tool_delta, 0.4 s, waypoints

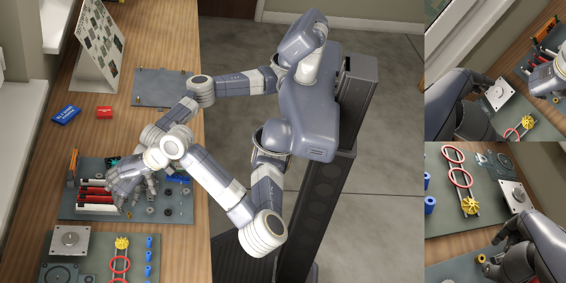R -122 1236 1067, 0 100 -1, -68 0 -73, 16, tips 15 25 124, 15 69 125, 6 43 74, -9 40 66, -21 39 60. L -98 1046 978, 0 100 0, 98 0 -20, 96, tips 15 12 123, 21 -106 124, 4 -106 125, -13 -107 122, -28 -104 102. Base. Camera 1293, 7 66 75, 99 -11 0

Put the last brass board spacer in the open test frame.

R501498532500500500501t500501500i500499500m500501499l500500499 L500500500 B500500500
